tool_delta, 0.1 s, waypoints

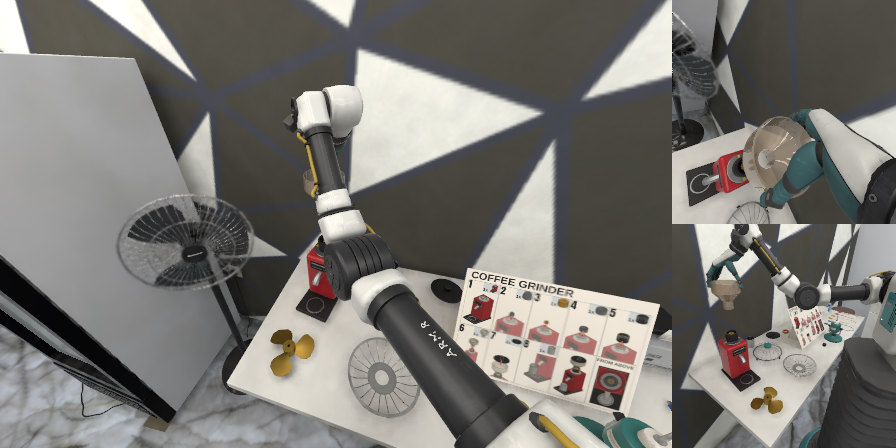R -36 255 594, 0 100 0, -32 0 95, 96, tips 15 -17 120, 21 111 120, 4 109 124, -12 104 122, -28 102 103. Base. Camera 726, 0 56 83, 100 0 0

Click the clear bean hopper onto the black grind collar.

R497503502500500501500t498509502i500488504m500491501r500498500l500501499
